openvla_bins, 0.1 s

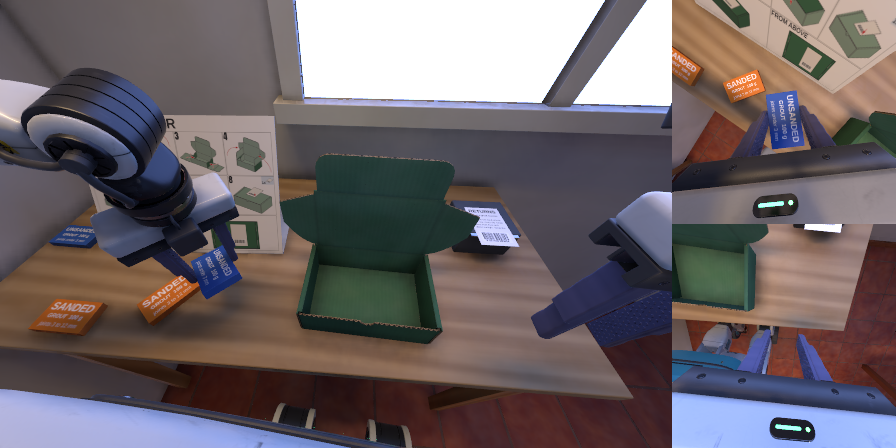R 262 113 244, 0 68 73, 99 10 -10, 49. L -213 67 383, -15 54 83, 77 -46 44, 57. Base. Head 8 47. Camera 1246, 0 -68 -73

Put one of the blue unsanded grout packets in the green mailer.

128 128 128 128 128 128 97 146 128 128 132 137 138 95 128 128 128 128 128
